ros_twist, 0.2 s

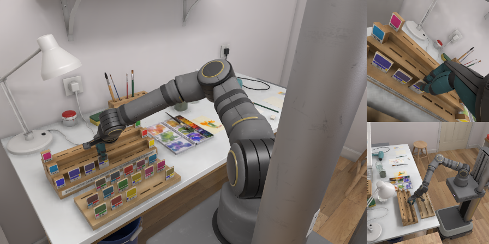R 594 75 81, 4 1 -100, 99 -16 3, 0, tips 13 32 105, 18 43 106, 4 46 105. Base. Camera -129 366 634, 64 -59 -49, -67 -75 2

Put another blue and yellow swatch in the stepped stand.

twist: {linear: {x: -0.001, y: 0.002, z: -0.025}, angular: {x: 0.00, y: 0.00, z: 0.00}}
gripper: {position: 0.000}
thumb: {thumb_x: 0.000, thumb_y: 0.000, thumb_z: 0.000}
index: {index_x: 0.000, index_y: 0.000, index_z: 0.000}
middle: {middle_x: 0.000, middle_y: 0.000, middle_z: 0.000}
cmd_vel: {linear: {x: 0.000, y: 0.000}, angular: {z: 0.00}}
